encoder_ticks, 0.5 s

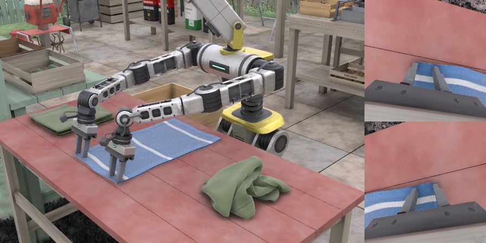R joints 83 8 -82 30 76 -72 20, 676 -154 818, 27 2 -96, 5 -100 -1, 40. L joints 86 0 -97 31 85 -70 36, 663 82 819, 28 2 -96, 5 -100 -1, 38. Torso joints 318. Base. Camera 1290 1308 1609, -55 -73 -40, -79 61 -3
2990,2140,1110,2386,2912,1230,2271,40,3032,2053,941,2396,3012,1254,2452,38,318,0,0,2048

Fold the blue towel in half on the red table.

2987,2137,1111,2379,2912,1232,2268,40,3030,2053,941,2395,3010,1256,2453,40,318,0,0,2048
